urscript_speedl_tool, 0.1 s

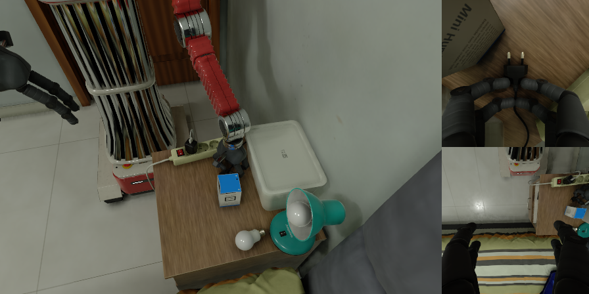R -362 398 367, 0 100 0, 97 0 23, 126, tips 18 -74 147, 18 74 147, -18 74 147, -18 -74 147. L 41 815 516, 0 100 -1, -77 1 64, 15, tips 18 15 130, 18 -16 130, -18 -7 132, -18 7 132. Camera 816, 1 80 60, 100 -1 0

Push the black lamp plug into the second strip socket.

speedl(in_tool([0.000, 0.000, 0.000, 0.00, 0.00, 0.00]), a=5) # right
rq_move(0) # right
set_thumb([0.000, 0.000, 0.000]) # right
set_index([0.000, 0.000, 0.000]) # right
set_middle([0.000, 0.000, 0.000]) # right
set_ring([0.000, 0.000, 0.000]) # right
speedl(in_tool([0.004, 0.001, -0.028, 0.00, 0.00, 0.00]), a=5) # left
rq_move(255) # left
set_thumb([0.000, 0.000, 0.000]) # left
set_index([0.000, 0.000, 0.000]) # left
set_middle([0.000, 0.000, 0.000]) # left
set_ring([0.000, 0.000, 0.000]) # left
